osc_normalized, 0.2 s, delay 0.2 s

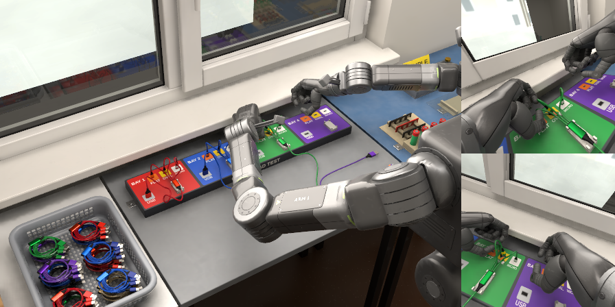R 638 -7 85, 13 40 -91, 99 0 14, 6, tips 17 32 106, 18 62 108, 6 44 74, -10 41 66, -21 39 59. L 660 110 54, 18 -51 -84, -87 31 -38, 6, tips 17 -32 107, 18 -62 108, 6 -44 74, -10 -40 66, -22 -39 60. Base. Camera -456 890 1160, 64 -39 -67, -52 -86 0

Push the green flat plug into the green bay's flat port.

[0.000, 0.000, 0.000, 0.000, 0.000, 0.000, 0.89, 0.000, 0.000, 0.000, 0.000, 0.000, 0.000, 0.000, 0.000, 0.000, 0.000, 0.000, 0.000, 0.000, 0.000, 0.000, -0.012, -0.056, -0.025, -0.025, 0.047, 0.019, 0.88, 0.000, 0.000, 0.000, 0.000, 0.000, 0.000, 0.000, 0.000, 0.000, 0.000, 0.000, 0.000, 0.000, 0.000, 0.000, 0.000, 0.000, 0.000]
